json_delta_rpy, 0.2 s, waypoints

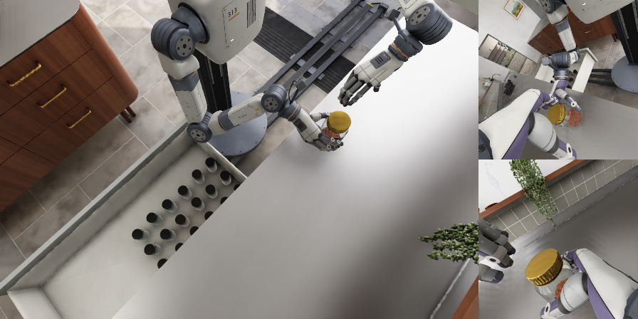R 560 -34 954, 58 70 -42, 77 -63 0, 93, tips 15 -7 124, 21 100 125, 4 101 125, -12 101 122, -27 97 106. L 552 47 1063, 18 -12 -98, 53 85 -1, 95, tips 15 8 124, 21 -100 126, 3 -103 125, -12 -102 121, -27 -100 105. Camera 623 -508 1750, -26 23 -94, 73 68 -4

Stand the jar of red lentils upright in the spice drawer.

{"right": {"position": {"x": 0.4, "y": -0.9, "z": 7.0}, "rotation": {"roll": -3.7, "pitch": 1.5, "yaw": 1.4}, "thumb": {"thumb_x": 0.0, "thumb_y": -0.8, "thumb_z": 0.0}, "index": {"index_x": 0.1, "index_y": 0.1, "index_z": 0.0}, "middle": {"middle_x": 0.0, "middle_y": -0.3, "middle_z": 0.0}, "ring": {"ring_x": 0.0, "ring_y": -0.2, "ring_z": 0.0}, "little": {"little_x": -0.7, "little_y": 3.3, "little_z": -1.9}}, "left": {"position": {"x": -3.6, "y": 50.1, "z": -14.4}, "rotation": {"roll": -6.4, "pitch": -4.6, "yaw": 15.8}, "thumb": {"thumb_x": 0.6, "thumb_y": 0.4, "thumb_z": 0.4}, "index": {"index_x": -0.6, "index_y": -2.3, "index_z": -0.7}, "middle": {"middle_x": 0.1, "middle_y": 0.0, "middle_z": 0.0}, "ring": {"ring_x": 0.0, "ring_y": -0.2, "ring_z": 0.0}, "little": {"little_x": -0.4, "little_y": -2.1, "little_z": -1.2}}}
